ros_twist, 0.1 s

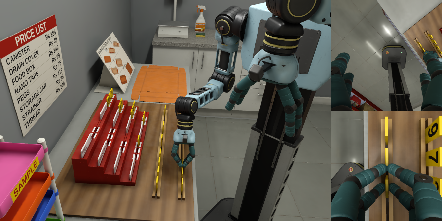R 395 -164 74, 30 25 -92, 64 -77 0, 0, tips 19 -7 131, 19 8 131, -19 9 131, -19 -9 131. L 539 135 491, 0 0 -100, 0 -100 0, 112, tips 19 66 131, 19 -66 131, -19 -66 131, -19 66 131. Base. Camera 1027 304 774, -64 -57 -51, -68 73 4

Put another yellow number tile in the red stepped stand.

right_twist: {linear: {x: 0.000, y: 0.000, z: 0.000}, angular: {x: 0.00, y: 0.00, z: 0.00}}
right_gripper: {position: 0.000}
right_thumb: {thumb_x: 0.000, thumb_y: 0.097, thumb_z: -0.048}
right_index: {index_x: 0.000, index_y: -0.144, index_z: -0.087}
right_middle: {middle_x: 0.000, middle_y: -0.150, middle_z: -0.087}
right_ring: {ring_x: 0.000, ring_y: 0.150, ring_z: -0.087}
left_twist: {linear: {x: 0.000, y: 0.000, z: 0.000}, angular: {x: 0.00, y: 0.00, z: 0.00}}
left_gripper: {position: 0.112}
left_thumb: {thumb_x: 0.000, thumb_y: 0.000, thumb_z: 0.000}
left_index: {index_x: 0.000, index_y: 0.000, index_z: 0.000}
left_middle: {middle_x: 0.000, middle_y: 0.000, middle_z: 0.000}
left_ring: {ring_x: 0.000, ring_y: 0.000, ring_z: 0.000}
cmd_vel: {linear: {x: 0.000, y: 0.000}, angular: {z: 0.00}}
